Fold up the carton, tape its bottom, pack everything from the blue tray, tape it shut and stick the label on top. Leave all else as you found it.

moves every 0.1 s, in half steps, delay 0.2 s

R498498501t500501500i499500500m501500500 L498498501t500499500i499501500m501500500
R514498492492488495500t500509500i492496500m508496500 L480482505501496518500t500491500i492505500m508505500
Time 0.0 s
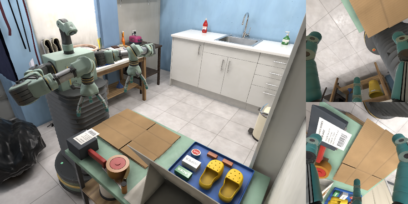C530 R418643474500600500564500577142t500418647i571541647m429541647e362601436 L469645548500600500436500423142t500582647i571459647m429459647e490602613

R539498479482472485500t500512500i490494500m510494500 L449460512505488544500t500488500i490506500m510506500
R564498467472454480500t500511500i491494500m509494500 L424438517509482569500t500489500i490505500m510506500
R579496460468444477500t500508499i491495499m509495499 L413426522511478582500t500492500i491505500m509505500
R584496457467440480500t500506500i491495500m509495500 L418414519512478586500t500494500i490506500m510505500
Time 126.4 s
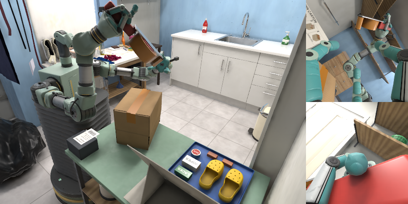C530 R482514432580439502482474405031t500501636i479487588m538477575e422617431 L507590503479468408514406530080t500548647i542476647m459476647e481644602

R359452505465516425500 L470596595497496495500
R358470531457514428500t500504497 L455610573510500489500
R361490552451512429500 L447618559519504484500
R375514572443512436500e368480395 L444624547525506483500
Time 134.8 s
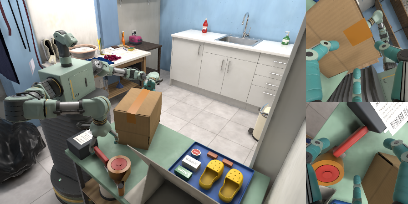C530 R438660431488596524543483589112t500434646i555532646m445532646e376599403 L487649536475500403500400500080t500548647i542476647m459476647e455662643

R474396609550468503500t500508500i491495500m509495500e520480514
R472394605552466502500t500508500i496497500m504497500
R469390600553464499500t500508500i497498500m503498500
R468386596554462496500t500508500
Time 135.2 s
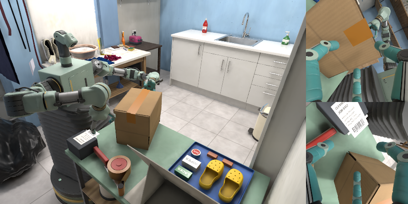C530 R434643448480586547529460587089t500442647i544525646m457525646e377595405 L487649536475500403500400500080t500548647i542476647m459476647e455662643

R465384590556460492500t500504500i488493499m512493499
R463382587558458489500t500502500i499500500m501500500
R460378582561454485500t500502500
R459374576565452480500
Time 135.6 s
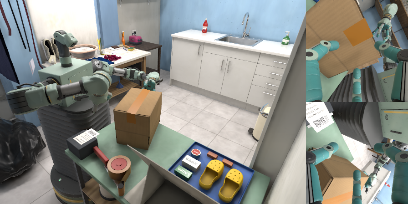C530 R429624465469570565509434575074t500450647i538521646m463521646e380593407 L487649536475500403500400500080t500548647i542476647m459476647e455662643

R456370568570448473500
R456370559576446467500e536508514
R457374549581446456500m499500500
R460380538586446449500
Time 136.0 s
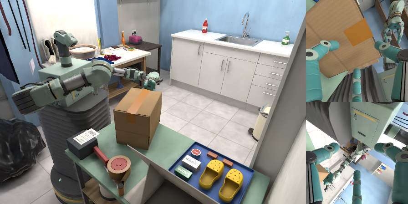C530 R422602478456548576483412545079t500452647i541524646m459524646e384594408 L487649536475500403500400500080t500548647i542476647m459476647e455662643

R468396524588450441500
R475412513589456435500
R486434499591464430500
R494450490591470425500e545552508
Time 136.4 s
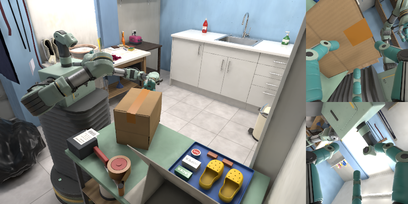C530 R416582484443525578450414491079t500452647i541524646m459524646e390596411 L487649536475500403500400500080t500548647i542476647m459476647e455662643

R506470483587480420500
R516488476585488417500
R528506472582498414500 L497498499
R539522468578506412500
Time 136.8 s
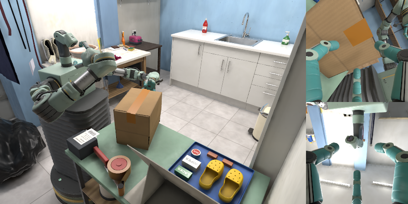C530 R415574482437511577426459446079t500452647i541524646m459524646e398604412 L487649536475500403500400500080t500548647i542476647m459476647e455662643

R550536463573516408500
R563548460569522405500
R573562454564532404500e500582493
R583576451557540404500e489580490
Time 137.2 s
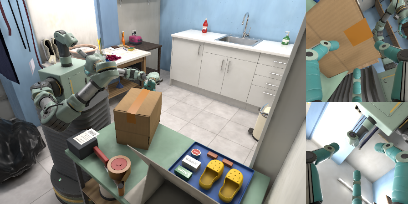C530 R423578477445506583420525445079t500452647i541524646m459524646e402617412 L487649536475500403500400500080t500548647i542476647m459476647e455662643

R587586443545548408500
R590594440536552411500
R588598436525554420500
R584602434516554425500
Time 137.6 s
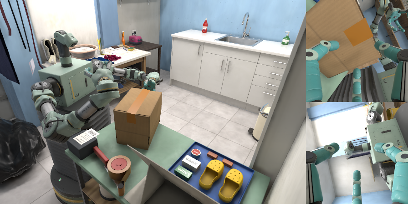C530 R438590469468501595440577479079t500452647i541524646m459524646e401630411 L487649536475500403500400500080t500548647i542476647m459476647e455662643

R579604430508554435500
R572606425500554442500
R566608423494552447500
R559604428490550452500
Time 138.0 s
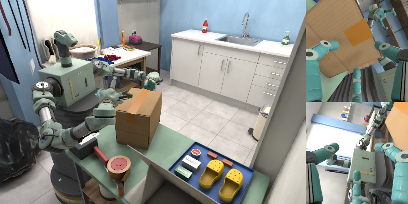C530 R453608458498499600474597501079t500452647i541524646m459524646e395643408 L487649536475500403500400500080t500548647i542476647m459476647e455662643

R542574449492536467500
R521538473
hold
hold
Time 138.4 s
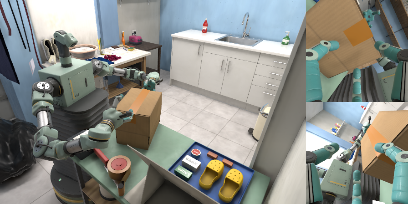C530 R464624447524499597499600501079t500452647i541524646m459524646e387652407 L487649536475500403500400500080t500548647i542476647m459476647e455662643

hold
hold
hold
hold
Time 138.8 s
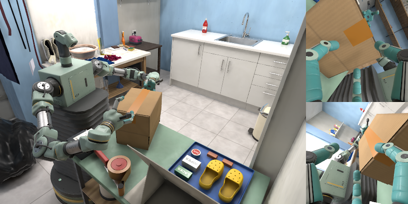C530 R464624447525500597500600500079t500452647i541524646m459524646e387653407 L487649536475500403500400500080t500548647i542476647m459476647e455662643

hold
hold
R497544502 L494512485
R497590502 L490526471
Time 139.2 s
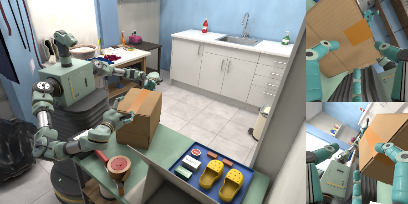C530 R464624447525500597500600500079t500452647i541524646m459524646e387653407 L487649536475500403500400500080t500548647i542476647m459476647e455662643

R498630501 L488530461
R498636501 L488522461
R502618511 L490510467
R503594524 L490502471
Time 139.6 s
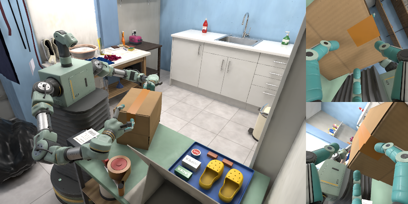C530 R464639447525500597500600500079t500452647i541524646m459524646e385658408 L486653531475500403500400500080t500548647i542476647m459476647e455665641

R505554536 L490498476
R507526540 L491498477
R507506531
R503494517500500504500 L497492490500500504500
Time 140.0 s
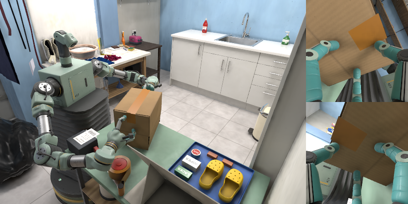C530 R465654451525499597500600501079t500452647i541524646m459524646e383666411 L485654526475500403500400500080t500548647i542476647m459476647e457667638

R509462511509498534500 L506462490508498533500
R517432506518498566500m500501501 L512432486515498565500
R525434504526498591500 L520434483525498592500t500501500m502501501
R527462503529498604500t500499500i498502501 L522462482526498603500
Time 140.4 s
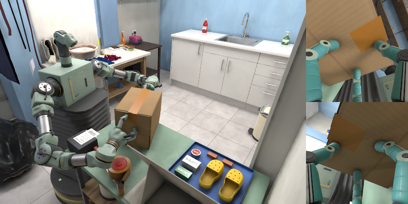C530 R466652452526500597492600502080t500452646i543523646m459524646e383666411 L485652525474500403509400497081t500547647i542476646m457475646e457666637

R529500501530498605500i498501501 L524500481528498606500i500501500m503501501
R529522501531498607500i497503501m499500501 L524524481527498607500
R529524501531500607500 L525524480528498606500i499499501
R527514503529500608500i499506502 L524514481528498606500m503503501
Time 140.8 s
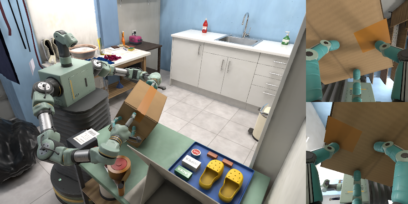C530 R471646450525500597439578515079t500452646i542521646m459525646e388660410 L490646524474500403561422483081t500548647i542477646m457474646e462659636

R519502505529500608500 L513504483529498608500
R510500508529500608500i502509502 L503500486529496608500m504504501
R503496512531500607500i503507501m501499500 L498498489529496608500i500498500
R501494513530500605500i502505501 L495496491530498605500e510470501
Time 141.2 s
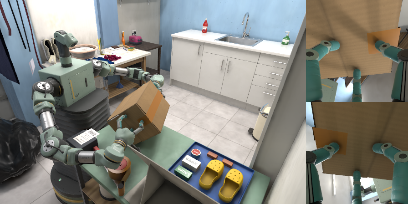C530 R475650448525501597406526524079t500452646i539523647m458525647e392657411 L494649523474500404593474475081t500549647i541476647m458476646e465657634

R501492513530500605500 L495498491528498606500i499501500m503501501e512466500
R501494513530500605500i502503501 L494498490530498605500e512468497
R501494513531500607500i501502501 L494500490530498605500i498502501e509472499
R501494513531500607500 L492498491530498605500i498503501m502500501
